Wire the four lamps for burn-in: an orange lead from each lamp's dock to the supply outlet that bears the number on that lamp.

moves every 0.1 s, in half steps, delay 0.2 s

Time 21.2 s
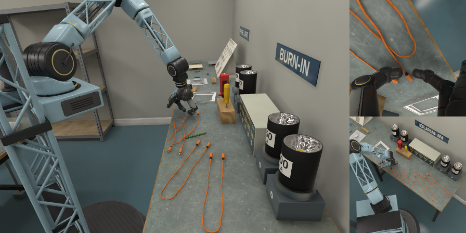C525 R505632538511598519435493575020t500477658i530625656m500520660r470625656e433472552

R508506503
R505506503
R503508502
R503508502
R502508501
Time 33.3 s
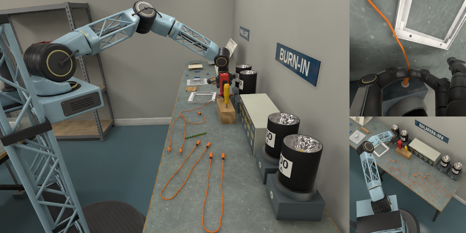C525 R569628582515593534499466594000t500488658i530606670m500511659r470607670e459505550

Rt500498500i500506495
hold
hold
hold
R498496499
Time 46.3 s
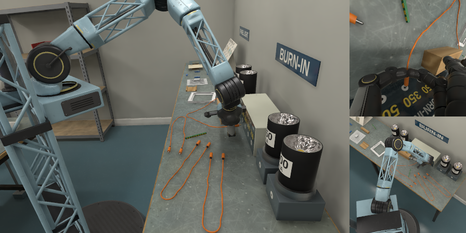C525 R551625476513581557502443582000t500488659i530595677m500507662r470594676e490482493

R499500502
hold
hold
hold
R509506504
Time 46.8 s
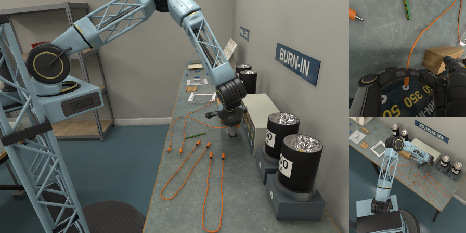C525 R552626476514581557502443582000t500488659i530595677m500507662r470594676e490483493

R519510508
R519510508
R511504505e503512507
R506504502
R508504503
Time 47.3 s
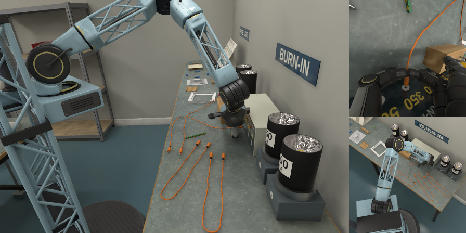C525 R555628478514581557502443582000t500488659i530595677m500507662r470594676e491485493

R506504502
R504500501
hold
hold
R503500499
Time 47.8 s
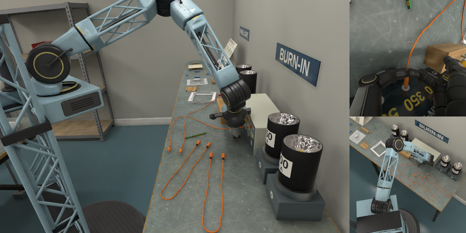C525 R557628478514581557502443582000t500488659i530595677m500507662r470594676e492487494

hold
hold
R503496499
R503494499499496497500
R503494499499494494500
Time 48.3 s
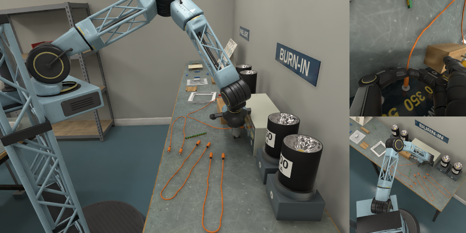C525 R557629478514581557502443582000t500488659i530595677m500507662r470594676e492487494

R504494498499492494500
R504494498501494496500
R507496497499496497500
R510498499
R512498501
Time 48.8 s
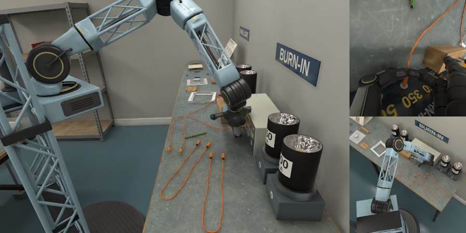C525 R557627478514581557496443582000t500488659i530595677m500507662r470594676e492486493

R513498499
R514498497
R516498498
R516498498
R516498498501500498500
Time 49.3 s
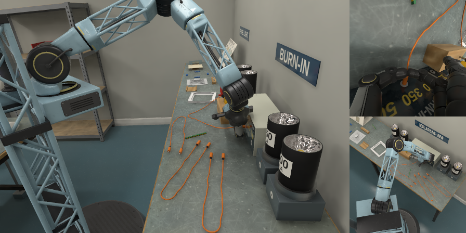C525 R559627478514581557495443582000t500488659i530595677m500508662r470594676e492487493

R518498498
hold
hold
R513498499
R510498499
R506498499
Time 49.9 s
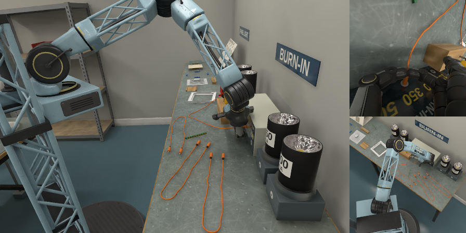C525 R559627477513581557495443582000t500488659i530595677m500508661r470594676e492488492

R500498500
R498498499
R496500499
hold
hold
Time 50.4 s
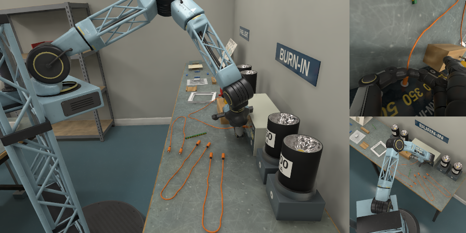C525 R559627477514581557495443582000t500488659i530595677m500508662r470594676e492487493

hold
Rt500505498i500503498m500492496r500503499
Rt500489509i500514492m500510508r500513493
Rt500468516i500517491m500532515r500525485
Rt500461515i500522486m500542515r500521487
Rt500469509i500517487m500534509r500515490
Ri500512490r500509492
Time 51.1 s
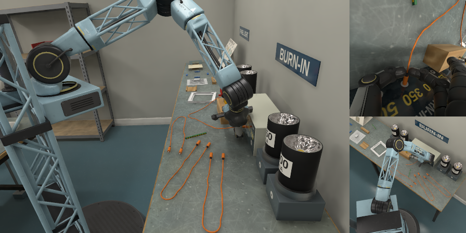C525 R558627477514581557495443582015t500479667i530606671m500517669r470606670e492487493

Rt500485501i500507494m500506500r500506495
Rt500485500
Rt500482499
Rt500481499
Rt500479500
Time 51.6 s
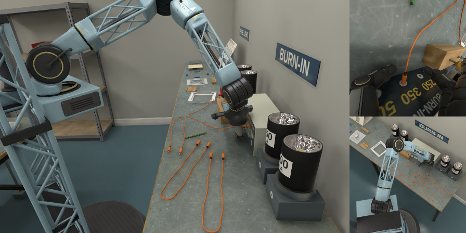C525 R558626478514581557495443582067t500460674i530624657m500550678r470625657e492486493

Rt500478501
Rt500478501
Rt500477501
R498510496t500476502
Rt500475502
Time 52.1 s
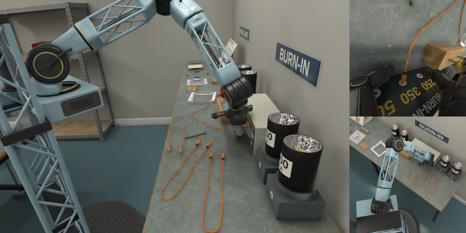C525 R558626478514581557495443582071t500456672i530625657m500551678r470625657e492486493

Rt500474502
Rt500474502
Rt500473501
hold
Rt500472500
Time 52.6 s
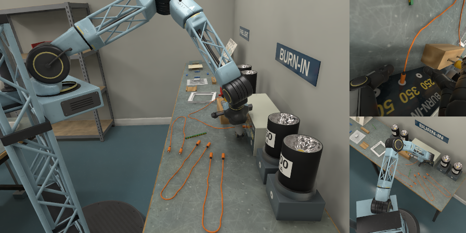C525 R558625478514581557495443582074t500454674i530625657m500551678r470625657e491486493

Rt500471500
hold
Rt500470500
Rt500470500
Rt500469500
hold
Rt500469499
Rt500468499
hold
R498516492499498502500
R494512491497494501500t500467498
R488504490494490501500t500468498
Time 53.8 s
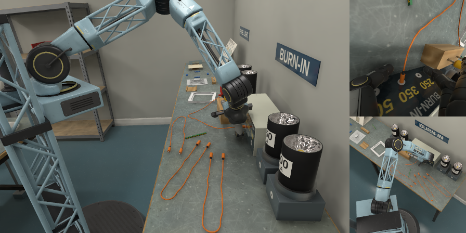C525 R558625478514581557495443582075t500452675i530625657m500551678r470625657e491485494

R479494488491486503500
R471484493486480503500
R464474500482474502500t500484498
R460466514479472503500t500503500
R456464533478472505500t500520501
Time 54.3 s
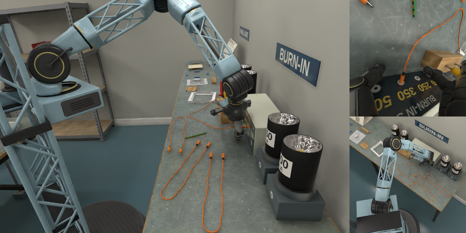C525 R554622476507586551486450586099t500428675i530625657m500551678r470625657e488482498

R456468552478470505500t500523501
R453472567475470505500
R449472577475470505500t500509500
R448474578476468503500
R452474581476468503500
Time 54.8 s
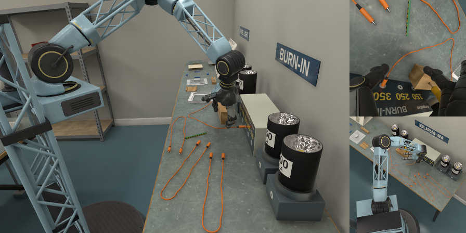C525 R542614486494594533464467587085t500443675i530625657m500551678r470625657e475474515

R452476583475470505500
R453482589475470505500
R458488592476470503500
R466492595476470503500
R472498601476470503500
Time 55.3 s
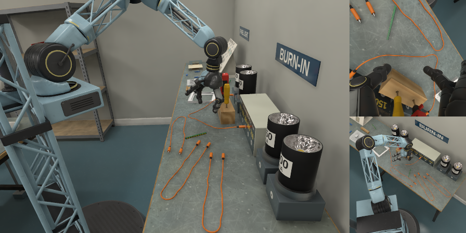C525 R529608507485599509440484579081t500446675i530625657m500551678r470625657e453471537

R474502605476470503500
R477504604476470503500
R482504600478472505500
R490506594478472505500
R513508583477470502500
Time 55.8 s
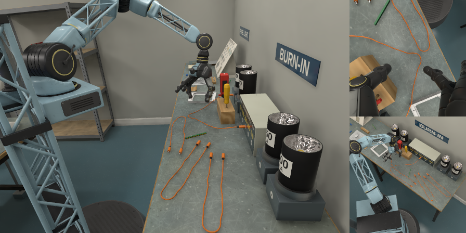C525 R522607531484598485422497563081t500446675i530625657m500551678r470625657e434480556

R536510569477470502500
R562514555479470503500
R583518541479470503500
R590520531477470502500
R587518521477470502500
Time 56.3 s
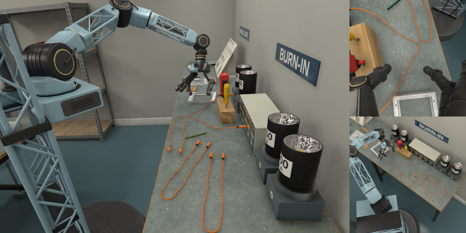C525 R527609554490590459407506536081t500446675i530625657m500551678r470625657e431499566

R577518507479470503500e545596494
R565516492479470503500e524598499
R550516485480472501500e502588504
R538512482481476500500e496570507
R527510482487480498500
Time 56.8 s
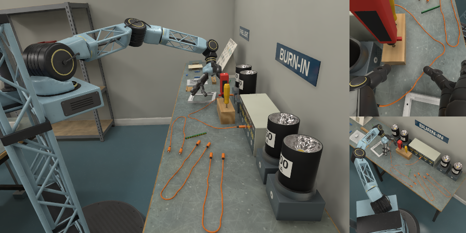C525 R549613558501579439401507508081t500446675i530625657m500551678r470625657e444525564

R517506485491486499500
R510502492496492499500e492526504
Re495524504
hold
hold
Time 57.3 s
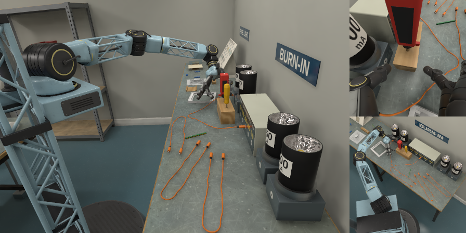C525 R556615554511572432401507491081t500446675i530625657m500551678r470625657e443536565

hold
hold
hold
R501502496
R502504494e499518502
R501506491e496520502
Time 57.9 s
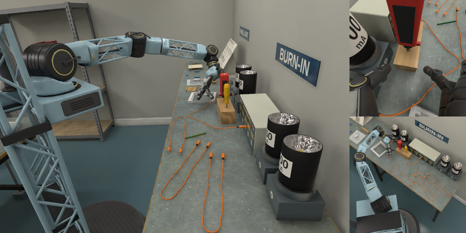C525 R556615554511572431401507491081t500446675i530625657m500551678r470625657e442538565

R501508491e499516502
R501506491e499512502
R501506491
R502508494
R502506494
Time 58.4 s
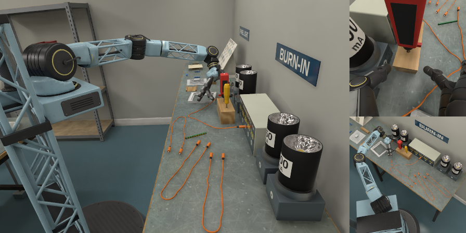C525 R556616552511572431401507491081t500446675i530625657m500551678r470625657e441541566

R501506491
R501508491
R501508491
R503508492t500501500
R501506491
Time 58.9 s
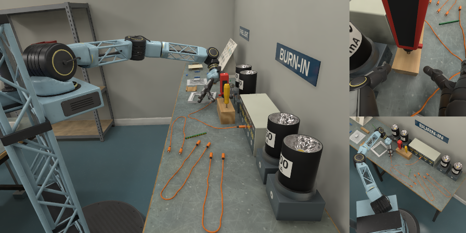C525 R557618550511572431401507491081t500446675i530625657m500551678r470625657e441542566

R501506491
R501506491
R503508492
R503508492
R503506492
